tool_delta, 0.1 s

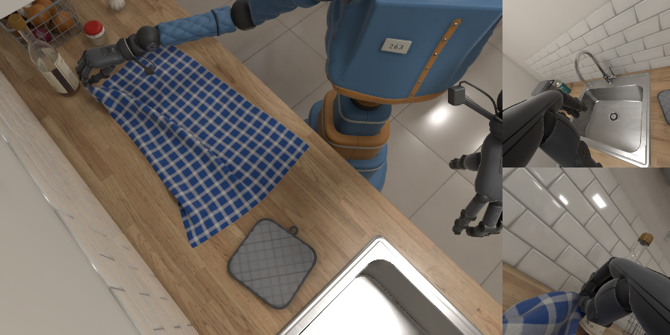R -483 910 652, -62 74 -26, -68 -68 -29, 0, tips 17 47 120, 25 59 125, 6 56 124, -13 51 121. L 364 604 196, 0 100 0, 6 0 100, 96, tips 17 13 122, 29 -106 123, 6 -107 125, -18 -107 121. Camera 990, 0 92 38, 100 0 0

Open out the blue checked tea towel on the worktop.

R515517522497498502500t505529483i498475488m500490495r500500500 L500500500
